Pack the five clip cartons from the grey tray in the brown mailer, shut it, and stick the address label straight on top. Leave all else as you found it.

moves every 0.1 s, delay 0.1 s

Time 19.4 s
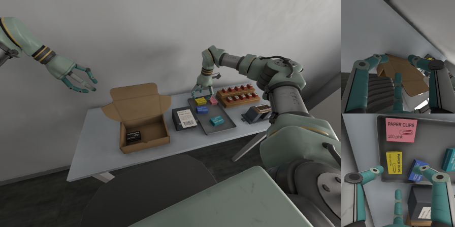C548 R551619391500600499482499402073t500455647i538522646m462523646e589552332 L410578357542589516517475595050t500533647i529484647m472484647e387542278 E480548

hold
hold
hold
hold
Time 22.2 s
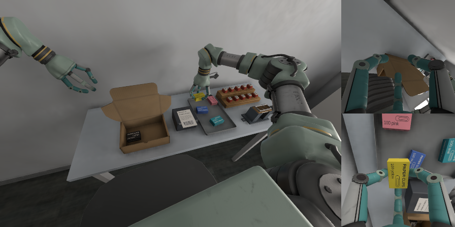C548 R541610380500600500482500402047t500469647i528516646m473515646e592548331 L410578357542589516517475595050t500533647i529484647m472484647e387542278 E480548

R461471444500502500500
R462475441
R463481438499502500500 L500499498
R464486437499502500500
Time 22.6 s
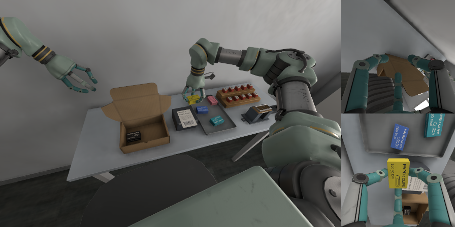C548 R528602362500600501480501402047t500469647i528516646m473515646e592544331 L410578357542589516517475595050t500533647i529484647m472484647e387542278 E480548

R464493436499502500500
R462498438499502500500
R455504444499502501500
R448508452499502501500
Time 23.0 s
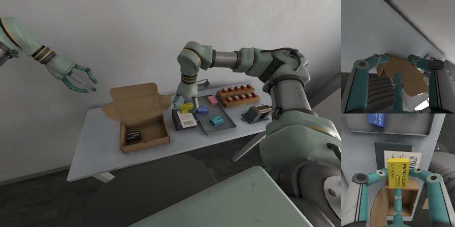C548 R516601342501600500478501403047t500469647i528516646m473515646e585545334 L410578357542589516517475595050t500533647i529484647m472484647e387542279 E480548

R440512464500502501500
R436515473500502500500t500509497i490491496
R435517484500502500500
R437517491500502500500
